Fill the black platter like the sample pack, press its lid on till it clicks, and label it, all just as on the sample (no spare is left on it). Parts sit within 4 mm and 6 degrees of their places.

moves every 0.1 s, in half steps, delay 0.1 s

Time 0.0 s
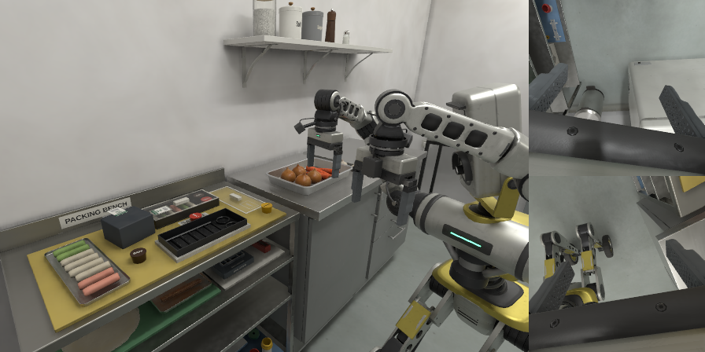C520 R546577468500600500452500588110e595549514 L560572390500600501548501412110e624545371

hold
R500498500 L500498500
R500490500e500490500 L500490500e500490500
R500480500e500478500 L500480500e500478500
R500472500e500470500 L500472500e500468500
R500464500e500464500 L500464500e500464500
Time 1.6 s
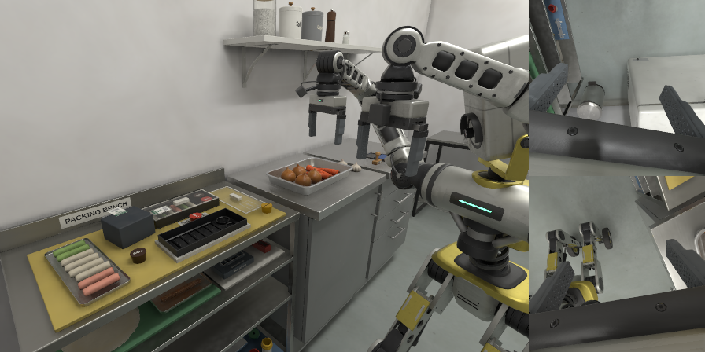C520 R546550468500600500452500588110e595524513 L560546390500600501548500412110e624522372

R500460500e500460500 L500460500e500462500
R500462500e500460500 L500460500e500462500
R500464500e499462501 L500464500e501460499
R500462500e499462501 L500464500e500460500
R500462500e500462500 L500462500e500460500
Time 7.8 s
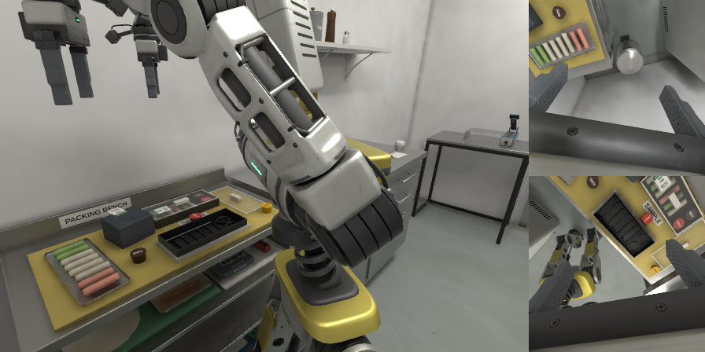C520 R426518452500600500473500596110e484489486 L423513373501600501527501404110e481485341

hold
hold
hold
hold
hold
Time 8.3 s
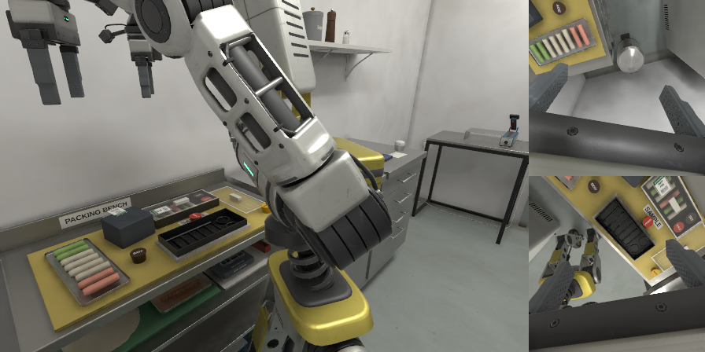C520 R423517452500600500473500596110e481489485 L420513372500600501527501404110e478485340

hold
B500500497
B500500491
B500500485
B500500480
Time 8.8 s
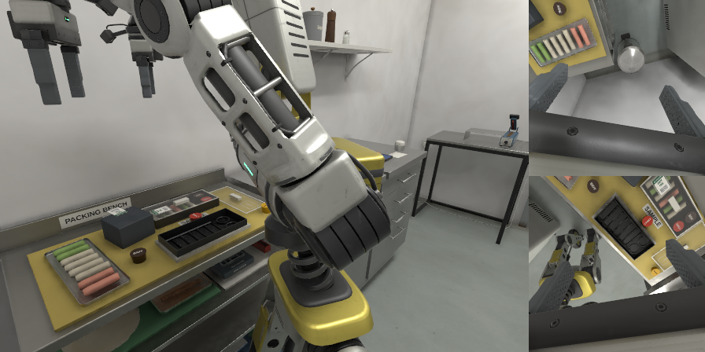C520 R424517453500600500474500597110e482489486 L420513373500600501526501403110e478485341

B500500474
R501500501 B500500468
L500500503 B500500462
B500500457
B500500452
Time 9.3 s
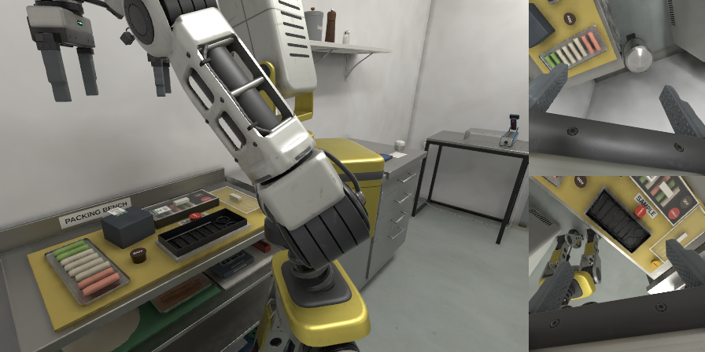C520 R432517463500600500485500599110e494489490 L419513385500600501515501401110e473485346

B500500447
B500500443
R501500501 B500500439
B500500435
B500500431
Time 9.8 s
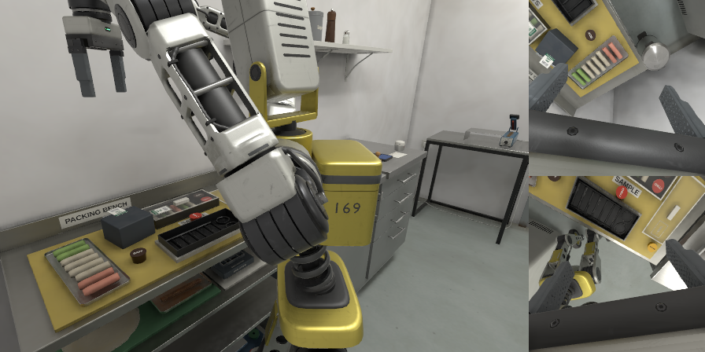C520 R450517480500600500506500600110e516489493 L421513406501600500494501400110e466486357

B500500428
B500500425
L501500501 B500500423
B500500421
B500500419
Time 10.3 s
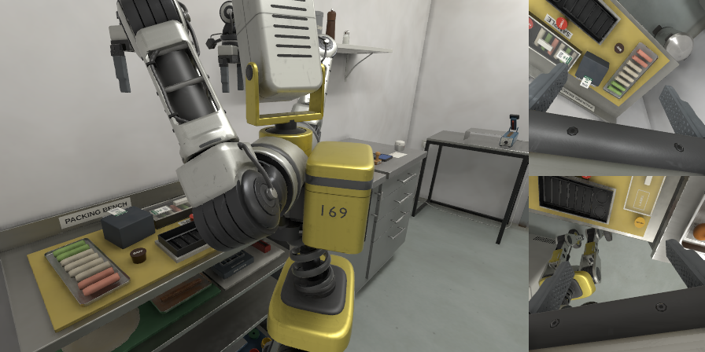C520 R479517496500600500534500594110e546489490 L431513433501600500467500406110e459486373

B500500417
B500500417
B500500417
B500500417
B500500418
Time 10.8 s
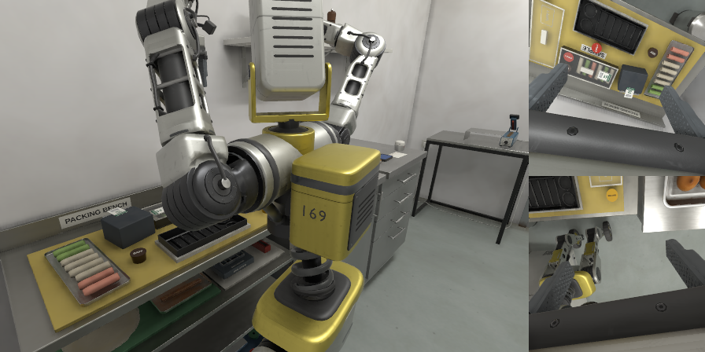C520 R516517503500600500562500579110e577489476 L450513459501600500438500421110e458486393

B500500419
B500500420
B500500422
B500500424
B500500427
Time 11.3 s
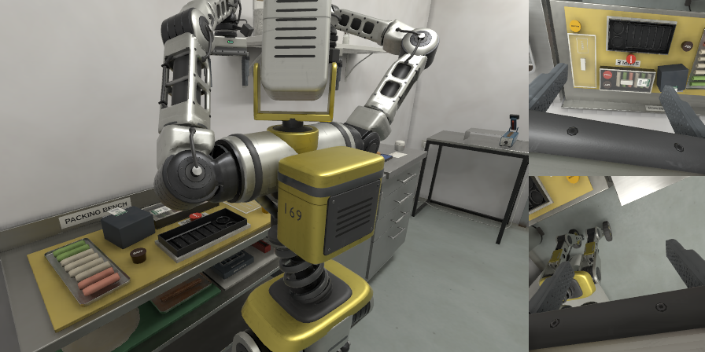C520 R552517499500600500583500556110e602489454 L476513477501600500417500444110e463486412

B500500430
B500500434
B500500437
B500500441
B500500446
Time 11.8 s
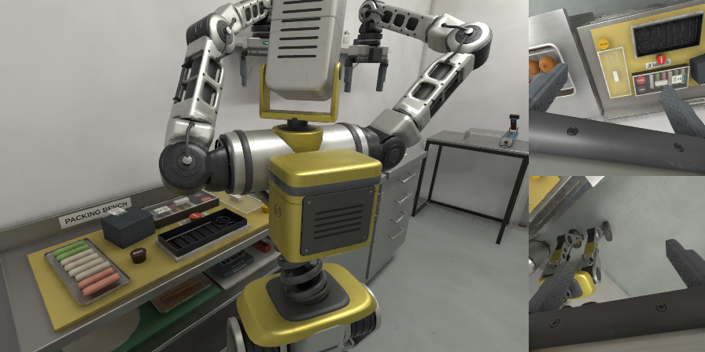C520 R581517486500600500595500532110e617489430 L502513486501600500405500468110e472486426

L497500500 B500500451
B500500456
B500500461
R499500501 B500500466
B500500471
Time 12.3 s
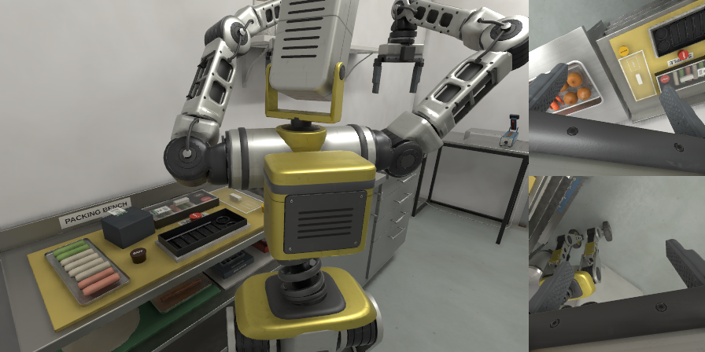C520 R598517473500600500599500514110e624489411 L520513487501600499401500486110e480485434

B500500477
B500500484
R499500501 B500500490
B500500495
hold
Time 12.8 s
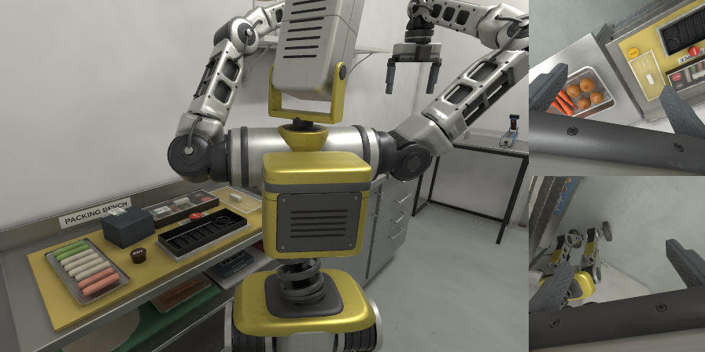C520 R605517467500600500600500506110e625489403 L528513487501600500400500494110e484485437

hold
L479512500500488500486e466488499
L453524499500476500500e430480497
L428536497500464500500e409478491
L413544495500452500500e397482486
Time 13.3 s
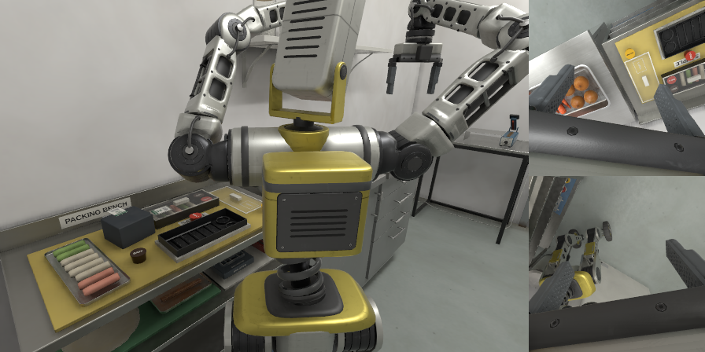C520 R605518467500600500600500505110e625489403 L524515487500600499401500485096e477483437

L403550495500446500500e389492487
L398554495500446500500e388504491
L395556495500444500500e390516491
L395556495500444500500e395528492
L396556494500444500500e398538492
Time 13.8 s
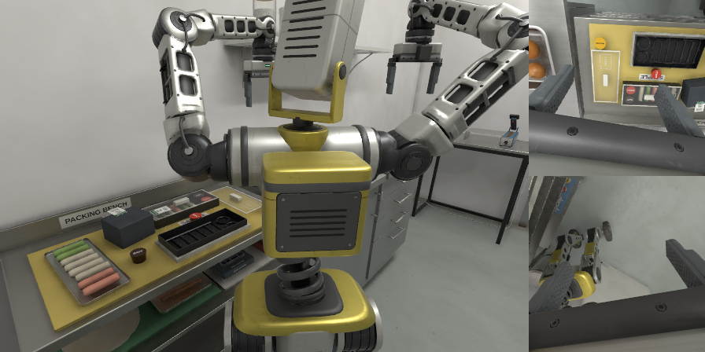C520 R605517467500600500600500505110e625489403 L497530486501600500420501439096e446482434

L396556494499442501500e402544490
L396556491499442501500e410546481
L396556488500442500500e413550474
L398558482500438500500e413562471
L401558476500436500500e419566465
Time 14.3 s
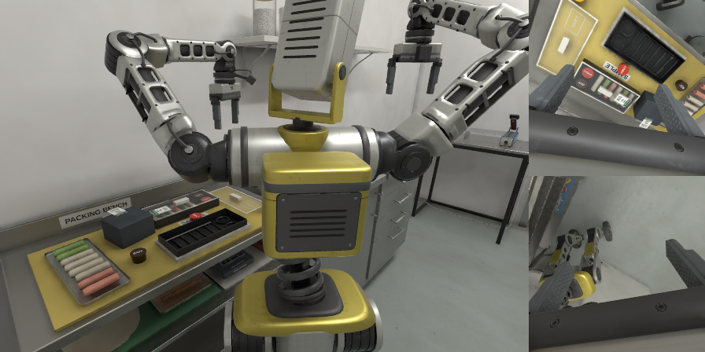C520 R605517467500600500600500505110e625489403 L468545484501600500464501407096e419495430

L405558469500436500500e424570457
L408560462499436501500e432570448
L414560456499434501500e439580446
L419556450500434500500e445586438
L423556445500434500500e453592432
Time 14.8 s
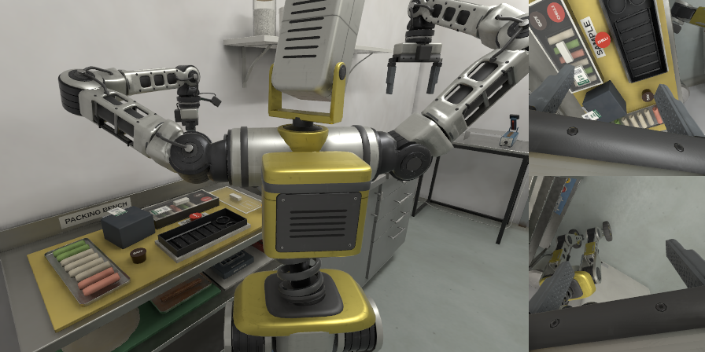C520 R605517467500600500600500505110e625489403 L441562475501600500526500403096e398515417

L423558442499434501500
L424558444499434501500
L426558442500434500500
L427558441500436500500
L427556441500436500500e511578419
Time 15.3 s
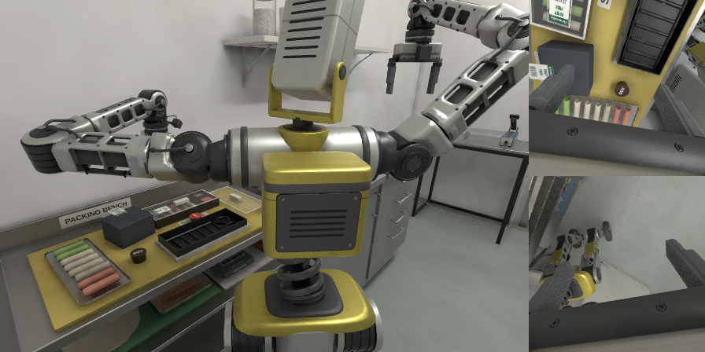C520 R605517467500600500600500505110e625489403 L420578459500600501579500438096e389543396

L431556439499434501500e517548414
L434556433497434500500e523528411
L439554430500434500500e530516406
L445552427500434500500e534502410
L450550424499436501500e538494411
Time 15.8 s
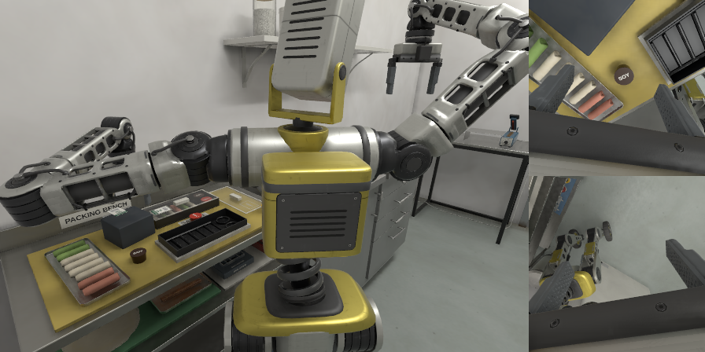C520 R605517467500600500600500505110e625489403 L401594441500600500600500497096e395557371

L454550419499436501500e546508418
L457550416500436500500e552518426
L460554419500436500500e553520434
L468568434500444500500e544518453
L479580455500456500500e532518470
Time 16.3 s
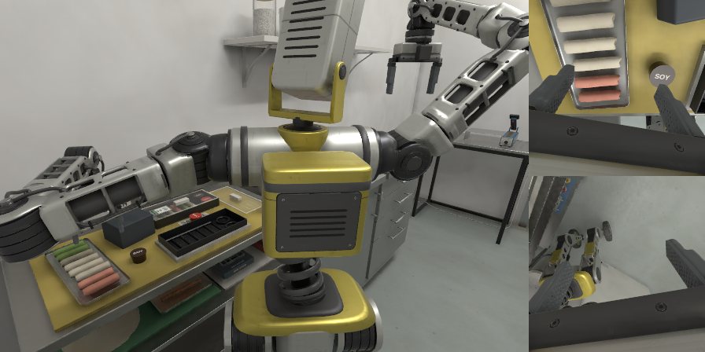C520 R605517467500600500600500505110e625489403 L388608418500600500582500557096e408559349

L489574477500472500500e516514488
L497560492500486500500e503500497
L501532499500494500500
L500508500
hold
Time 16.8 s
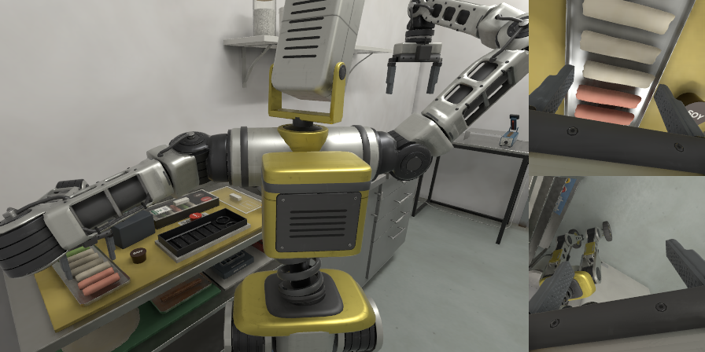C520 R605517467500600500600500505110e625489403 L385626412500600500566500575096e412561346

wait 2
L501500501
L500504500499500501500
L499512501499498501500
L497518503
L499518501e495494503
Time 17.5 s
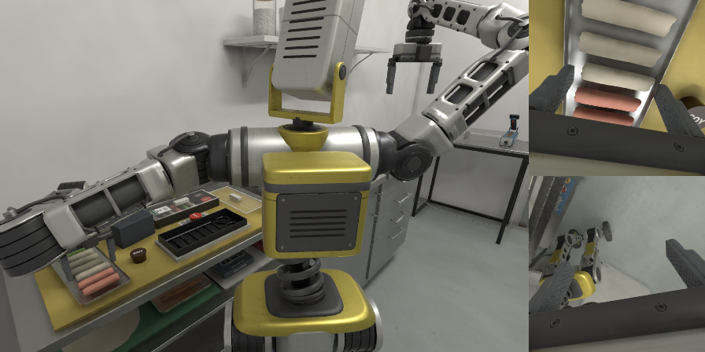C520 R605517467500600500600500505110e625489403 L385627412500600500565500576096e411561346

L499514499e496492502
Le497492500
hold
hold
L500502500500500500497
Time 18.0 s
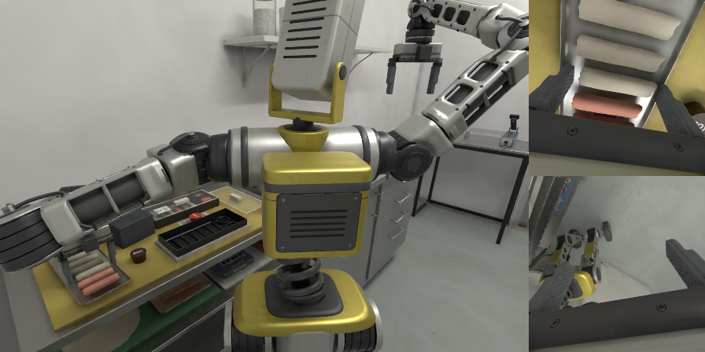C520 R605517467500600500600500505110e625489403 L385629412500600500565500576096e410560347

hold
L499502499499498501497
hold
L499502499499500501497
hold
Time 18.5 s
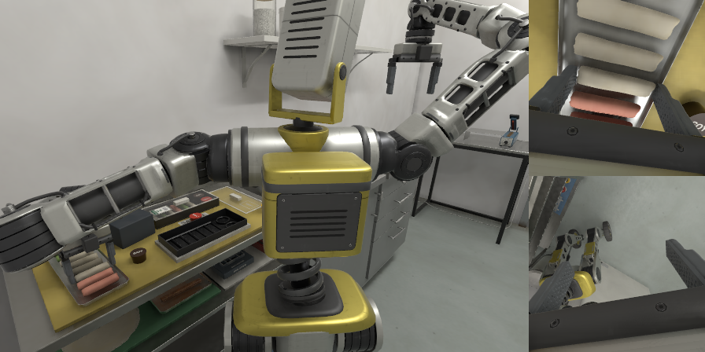C520 R605518467500600500600500505110e625489403 L385629412500600500565500576088e410560347

L499502499500500500497
hold
L499502499499500501497
hold
hold
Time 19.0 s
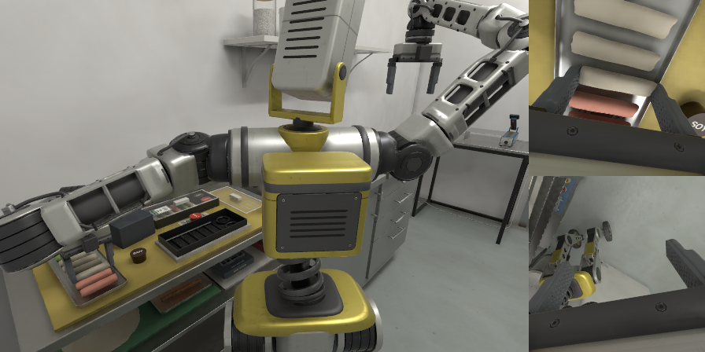C520 R605517467500600500600500505110e625489403 L385629412499600500565500576083e410560346

L499502499499500499497
hold
L500506500499500501500
L500508500499500501497
hold
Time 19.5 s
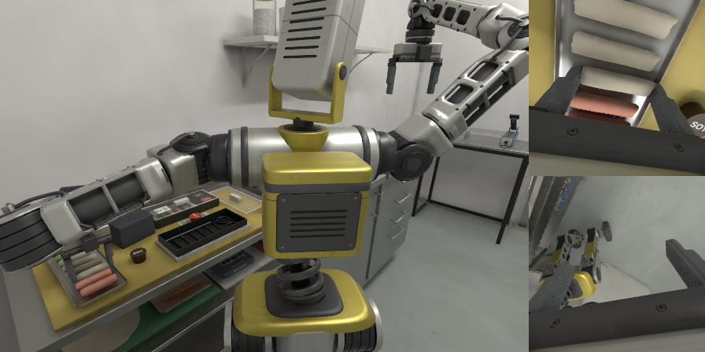C520 R605517467500600500600500505110e625489403 L385629412500600500565500576081e410560347

hold
hold
L500508497499500501497
hold
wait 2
L500504497
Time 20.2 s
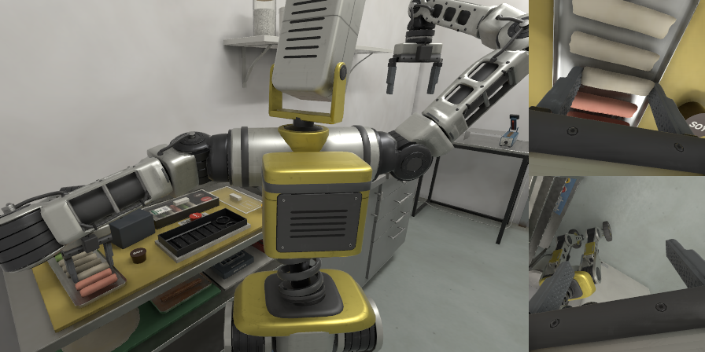C520 R605518467500600500600500505110e625489403 L385630412500600501565500576078e410560347

L501492499
L506476502497504500497e499498501
L525464520500516500500e495496506
L546462538500530500500e485492514
L566468553499544501500e473488527
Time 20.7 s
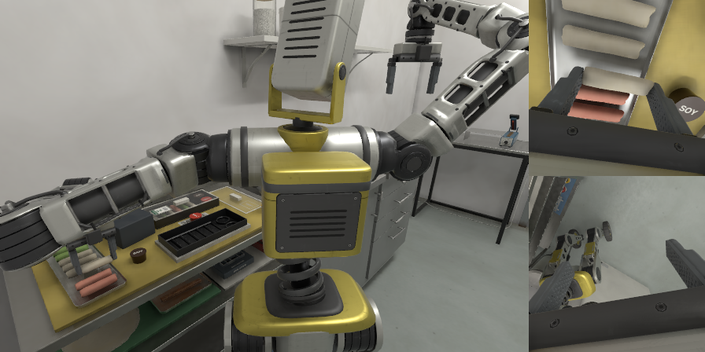C520 R605517467500600500600500505110e625489403 L389624415500600500571500570076e410559347

L579474562500552500497e464488540
L583480566500554500500e457488555
L586484568500554500500e452490570
L586488568500556500500
L586490568501556499500
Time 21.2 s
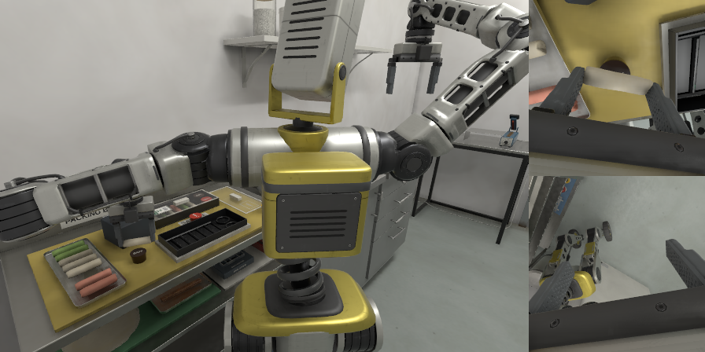C520 R605517467500600500600500505110e625489403 L411618433499600500596501527074e400556360

L588494567500556497497
L586496568500556500500
L586498568500554500500
L589500568501554499500
L588502570501556499500
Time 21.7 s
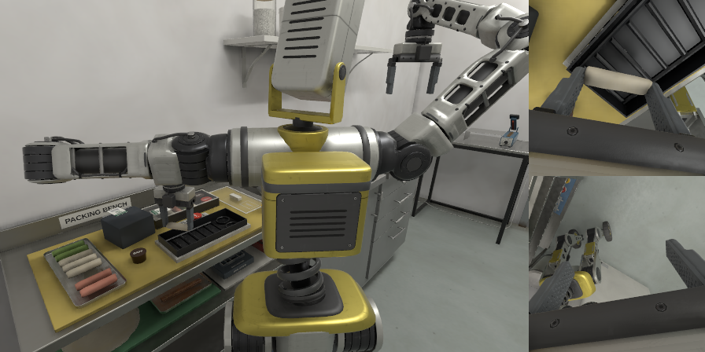C520 R605517467500600500600500505110e625489403 L435617451499600500597501474073e389546395

L585504567500556500500
L577508560500550500500
L566510553501542499497
L546514538501530499500
L530516524501518499500
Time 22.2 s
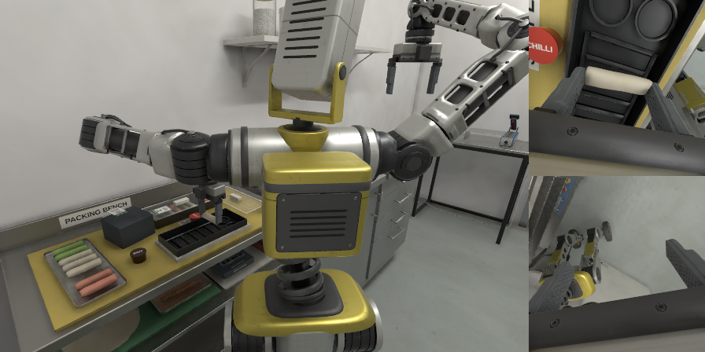C520 R605517467500600500600500505110e625489403 L456619468499600500574501433072e398539431

L513510512501510499500
hold
L500500500
hold
hold
hold
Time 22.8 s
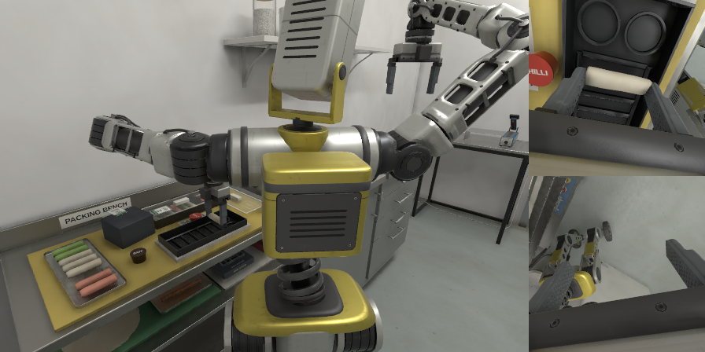C520 R605517467500600500600500505110e625489403 L459621470500600501570501428071e401540436

L496516499499498499500
L494532498497498500500
L496536499
L500530500
L500516500
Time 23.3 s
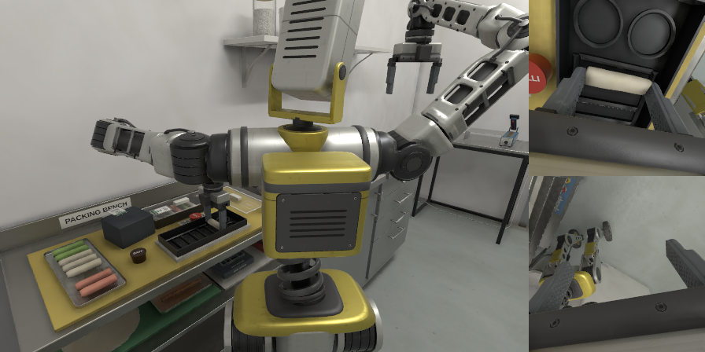C520 R605517467500600500600500505110e625489403 L458627470500600499570500429071e401542437

L500504500
hold
hold
L500500500500500500518
hold
hold
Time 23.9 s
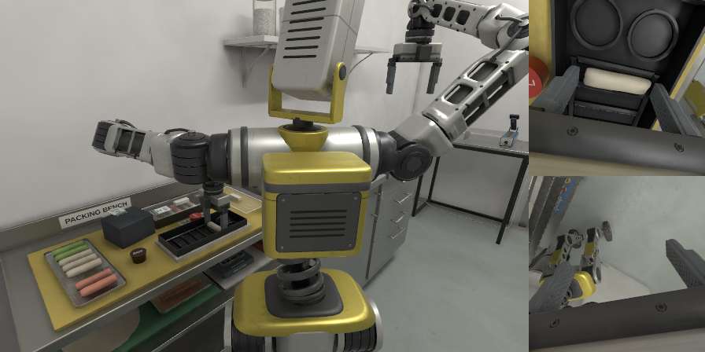C520 R605517467500600500600500505110e625489403 L458628470500600500570500429089e402543437

hold
L500488500
L500464500e494478492
L483444493500492500500
L454438483500478500500
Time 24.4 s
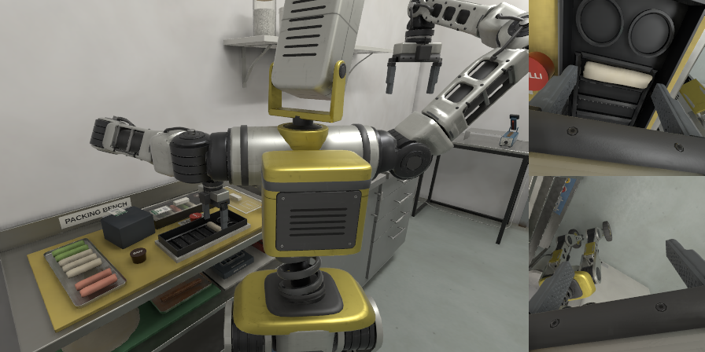C520 R605517467500600500600500505110e625489403 L458623469500600500571500430089e401541436

L426442472500464500500
L407450466500456500500
L399458464500452500500
L396466461500450500500
L393472461499450501500e491538383
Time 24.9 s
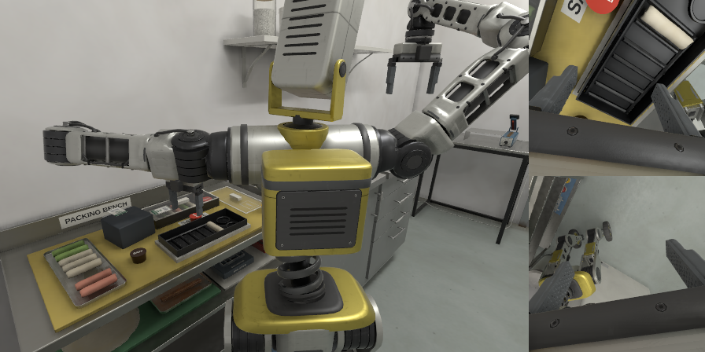C520 R605517467500600500600500505110e626488403 L435609461500600500592500461089e391541409

L391474460499450501500e502540395
L390478461499448501500e508538406
L388484460499448501500e514532421
L388490460499448501500e516530437
L387494462499448501500e515524449
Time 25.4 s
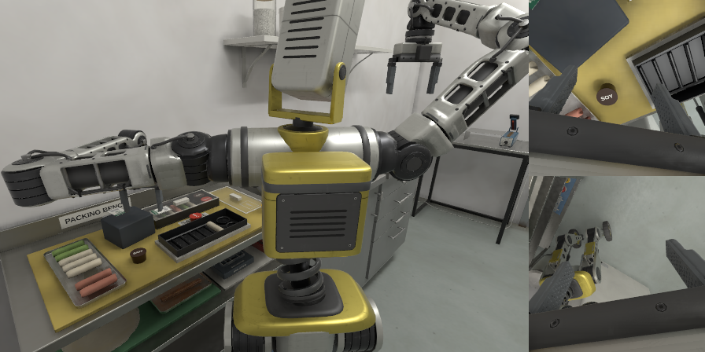C520 R605517467500600500600500505110e625489403 L405603450501600500600499510089e391551381

L388502460500448500500e515516459
L388510460499448501500e511510470
L390520461499448501500e507508483
L393532464499450501500e504506493
L403550468500456503500
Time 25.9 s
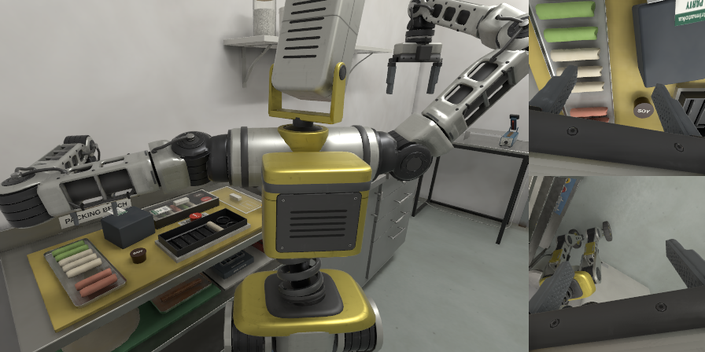C520 R605517467500600500600500505110e625489403 L374605439501600500582499557089e395556371

L420570472500464503500
L443576479499474501500
L468572491500486503500e495506514
L486552498
L494522500
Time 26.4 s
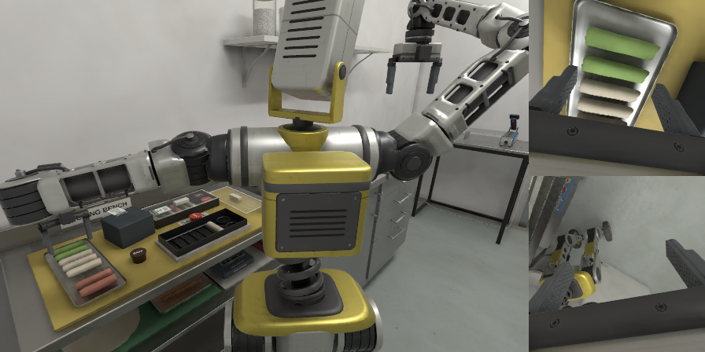C520 R605517467500600500600500505110e625489403 L358624433501600500565500576089e394556372

hold
hold
hold
hold
L499510499500500500506
L497518497500502500500
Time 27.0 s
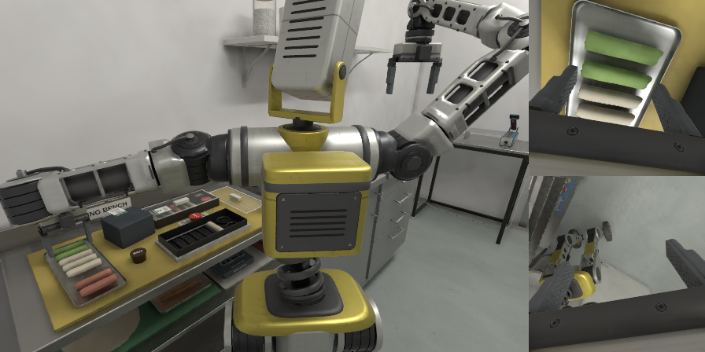C520 R605517467500600500600500505110e625489403 L358625433500600500566500575091e394556373

L497520497
L500518500
L500510500
hold
L500500500
